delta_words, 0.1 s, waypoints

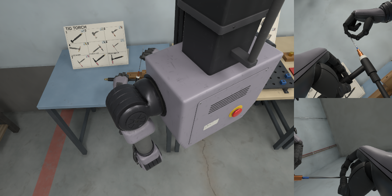R -86 699 867, -90 13 41, -29 -89 -36, 0, tips 15 40 108, 21 51 109, 5 44 66, -12 42 59, -28 39 53. L -181 805 798, 2 56 83, -13 83 -55, 14, tips 15 -31 124, 22 -60 126, 5 -60 125, -12 -59 122, -30 -55 109. Base. Camera 1803, -6 78 63, 100 7 0

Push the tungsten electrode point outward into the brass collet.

R left 1 down 3t501503498i500497498m500500499r500500499l500501500 L up 1 tipaway 0 close 14t505462482i498523490m500512494r499504499l500500500 B500500500
